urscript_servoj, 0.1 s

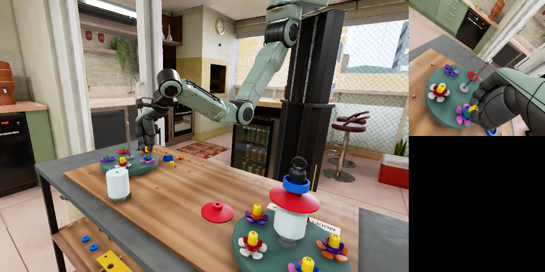R joints -19 30 85 -39 -108 70, 680 76 104, -1 0 -100, 41 -91 0, 7, tips 19 43 149, 30 70 150, 8 67 150, -14 51 70. Torso joints 715. Base. Camera 725 826 345, -33 -91 -26, -94 33 3
servoj([-0.3276, 0.5320, 1.4905, -0.6796, -1.8772, 1.2136])
rq_move(240)
set_thumb([0.019, 0.043, 0.149])
set_index([0.030, 0.070, 0.150])
set_middle([0.008, 0.067, 0.150])
set_ring([-0.014, 0.051, 0.070])
set_torso([0.715])
set_base([0.000, 0.000, 0.0000])

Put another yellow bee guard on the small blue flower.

servoj([-0.3269, 0.5211, 1.4842, -0.6734, -1.8519, 1.2164])
rq_move(255)
set_thumb([0.019, 0.048, 0.148])
set_index([0.030, 0.068, 0.149])
set_middle([0.008, 0.064, 0.149])
set_base([0.000, 0.000, 0.0002])
